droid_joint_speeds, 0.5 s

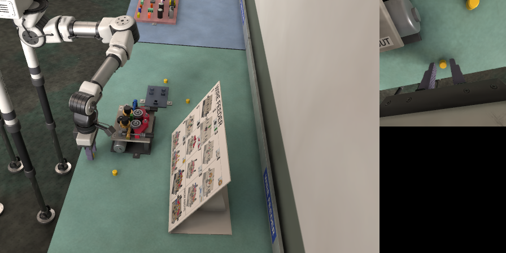R joints 2 100 98 107 84 80 -108, 518 -399 22, 1 -1 -100, 0 -100 1, 31. Torso joints 570. Base. Camera 832 -1269 1016, 2 72 -69, 100 4 7

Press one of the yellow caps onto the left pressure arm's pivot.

[0.00, -0.01, 0.02, 0.00, 0.02, -0.01, 0.00, 1.00, 0.000, 0.000, 0.000, 0.000]
